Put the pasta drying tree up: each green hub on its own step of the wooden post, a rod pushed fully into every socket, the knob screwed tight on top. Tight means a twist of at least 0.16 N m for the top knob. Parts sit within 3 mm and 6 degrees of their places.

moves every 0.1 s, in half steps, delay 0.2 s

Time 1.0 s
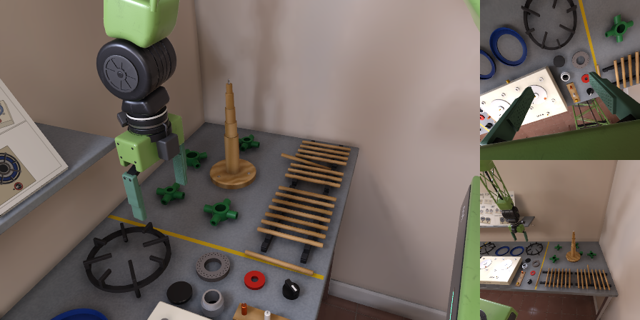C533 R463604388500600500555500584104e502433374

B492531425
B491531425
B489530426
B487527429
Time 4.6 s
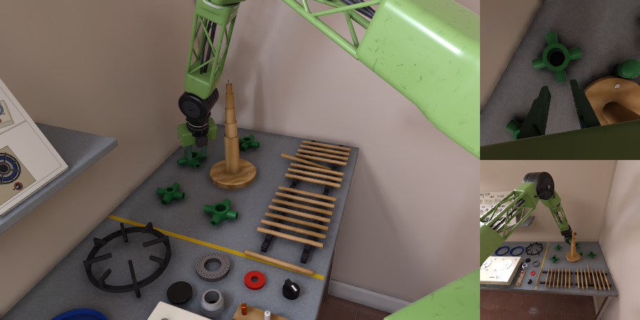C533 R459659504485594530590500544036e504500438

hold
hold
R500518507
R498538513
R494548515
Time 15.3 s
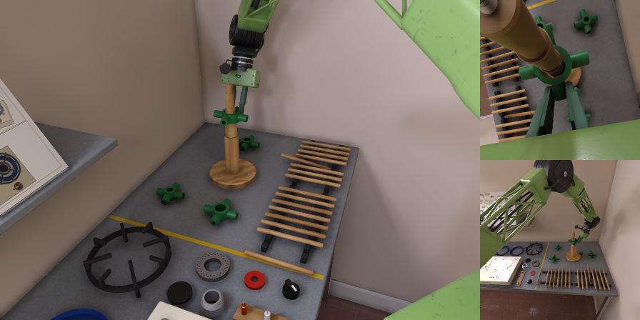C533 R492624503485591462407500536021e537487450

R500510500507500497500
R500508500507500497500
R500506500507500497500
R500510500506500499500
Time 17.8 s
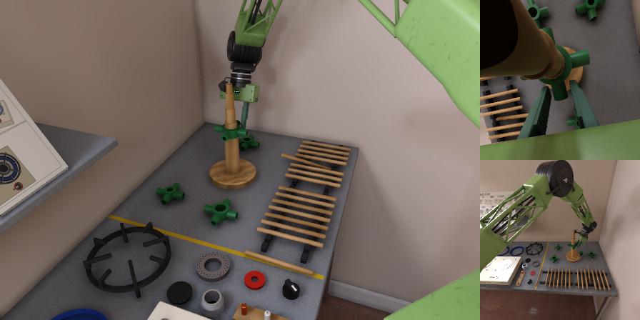C533 R492635503488594468407500537036e534492451

R502474504
R508454506
R528448503
R547454489
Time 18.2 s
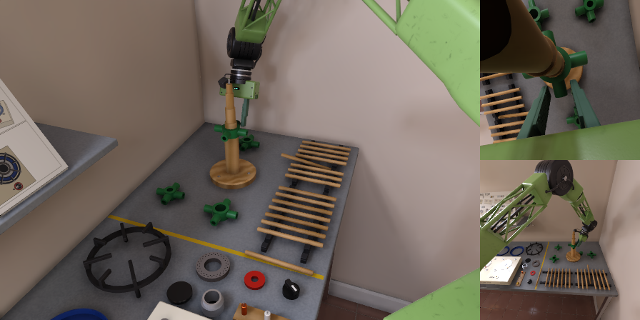C533 R493629503488594468407500537036e535488450

R562464461
R565480429
R542504403
R513524389
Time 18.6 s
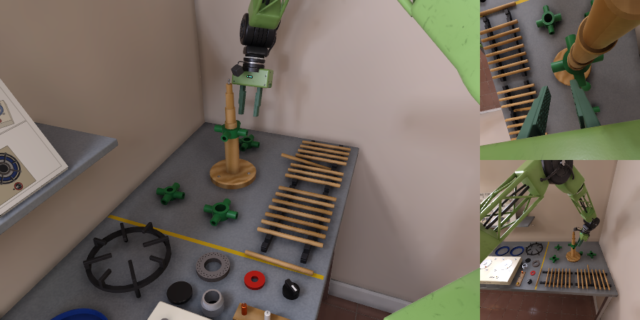C533 R506622495487594468407500537036e543475446

R487538387
R469548392
R454558403
R443566415501498498500
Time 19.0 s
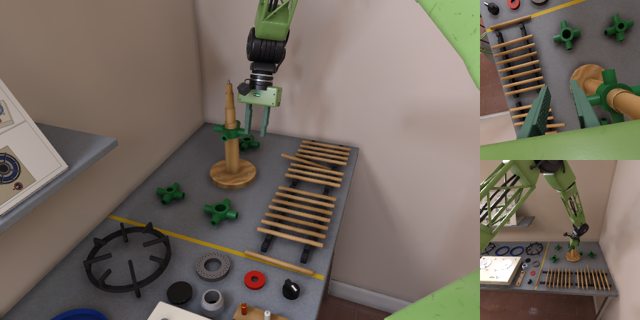C533 R504630470487594468407500537036e537470439

R435576429
R433580445
R443578469
R457566489
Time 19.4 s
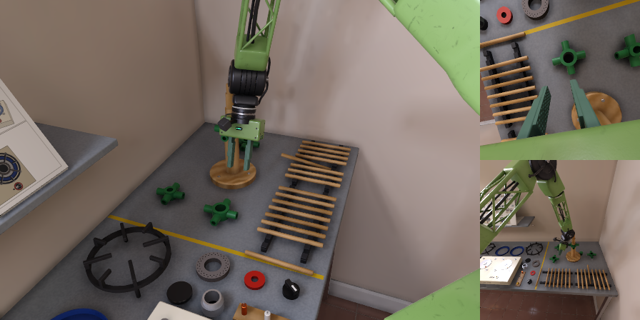C533 R491646454489594468407501536036e521479437

R477550498
R490534503
R498516503
hold
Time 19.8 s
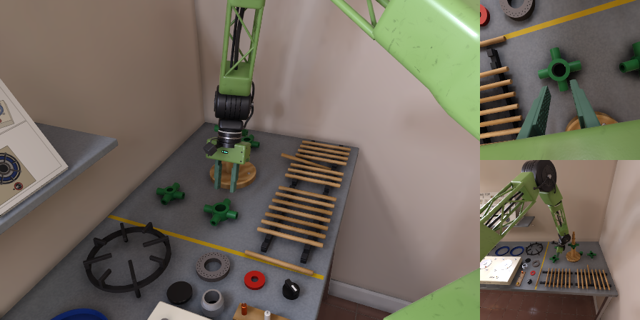C533 R484658453488594468407501536036e514490439

hold
hold
hold
R500520500
R503540500
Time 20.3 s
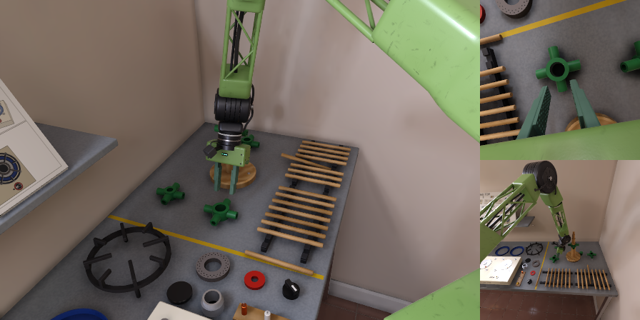C533 R484658453488594468407500536036e514490440

R502550501499500502500
R500546500
R500538500
R500530500
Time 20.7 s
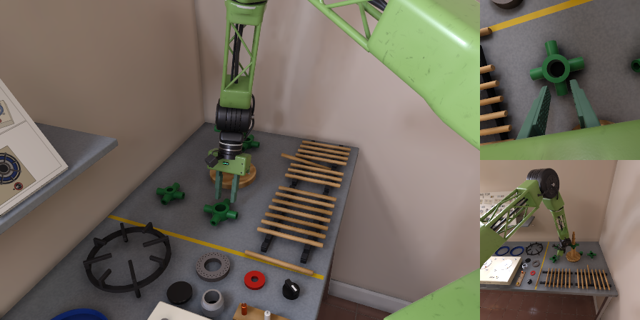C533 R485668453488594468407500536036e513499443

R500516500
hold
hold
hold
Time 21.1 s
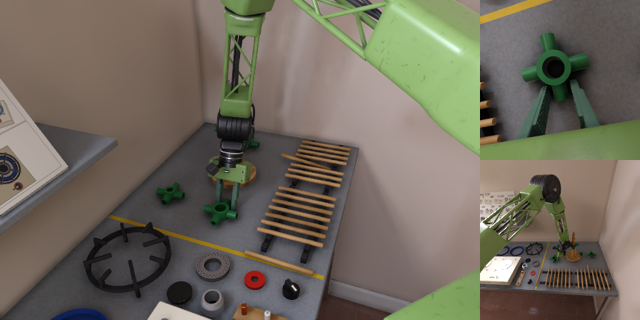C533 R485672453488594468407500536036e512502444

R500500500500500500464
hold
hold
hold
hold
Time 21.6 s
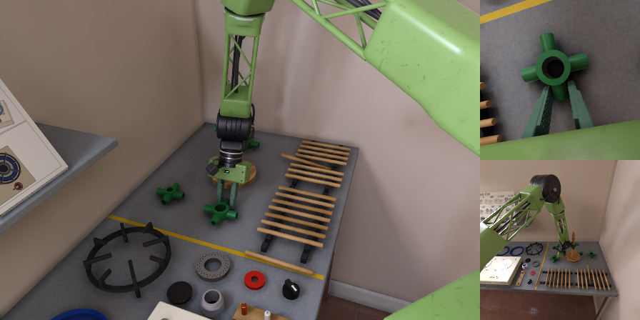C533 R484672453488594468407500536022e512503444

hold
R500488500
R500468500
R503454500500506500500
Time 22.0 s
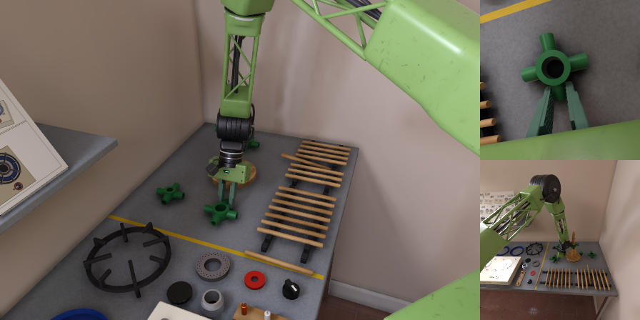C533 R484671453488594468407500536021e512502444

R507452500500512500500
R511442505498520499500
R516420509498528499500
R518400513499532502500
